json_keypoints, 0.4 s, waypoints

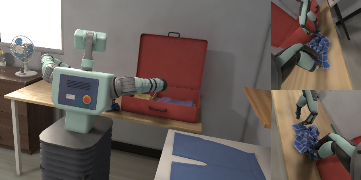R 436 -50 69, 0 0 -100, 84 54 0, 0, tips 12 36 102, 15 48 104, 4 48 104. L 436 82 56, 0 0 -100, -53 85 0, 14, tips 11 -26 103, 19 -53 106, 3 -52 106. Base. Camera -1212 -583 748, 93 21 -31, 25 -97 8
{"right": {"points": [436.3, -49.5, 188.6, 427.8, -55.3, 68.6, 444.7, -44.6, 68.5], "thumb": [11.6, 36.3, 101.9], "index": [14.7, 47.6, 104.4], "middle": [3.7, 48.2, 104.3]}, "left": {"points": [436.7, 82.4, 176.4, 427.5, 96.8, 56.4, 445.3, 68.2, 56.4], "thumb": [11.1, -26.1, 103.4], "index": [19.4, -52.6, 106.4], "middle": [2.8, -52.2, 105.9]}, "base": [0.0, 0.0, 0.000]}

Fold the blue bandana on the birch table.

{"right": {"points": [436.3, -49.6, 188.2, 427.9, -55.4, 68.3, 444.8, -44.7, 68.2], "thumb": [15.9, 56.5, 91.5], "index": [16.9, 30.7, 96.6], "middle": [4.1, 40.8, 100.7]}, "left": {"points": [433.0, 82.9, 166.8, 415.6, 98.5, 46.8, 450.4, 67.5, 46.8], "thumb": [12.6, -19.7, 103.8], "index": [17.8, -59.1, 105.4], "middle": [3.8, -59.1, 104.8]}, "base": [0.0, -0.1, 0.000]}
